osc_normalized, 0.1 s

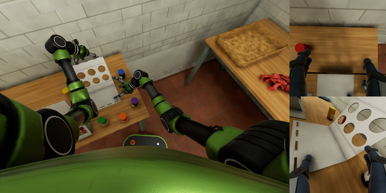R 494 244 52, 17 89 -43, 88 6 48, 126, tips 0 -75 146, 12 74 147, -12 74 147. L 618 421 191, 29 15 -94, 39 -92 -2, 126, tips 0 76 145, 12 -74 147, -12 -74 146. Base. Camera 91 3 821, 41 2 -91, 5 -100 0

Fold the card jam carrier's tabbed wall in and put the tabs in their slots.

[0.000, 0.000, 0.000, 0.000, 0.000, 0.000, -0.99, 0.000, 0.000, -0.007, 0.000, 0.000, 0.000, 0.000, 0.000, 0.000, -0.134, -0.058, 0.032, 0.020, -0.038, -0.001, -1.00, 0.000, 0.000, 0.000, 0.000, 0.000, 0.000, 0.000, 0.000, 0.000, 0.000, 0.000, 0.000]
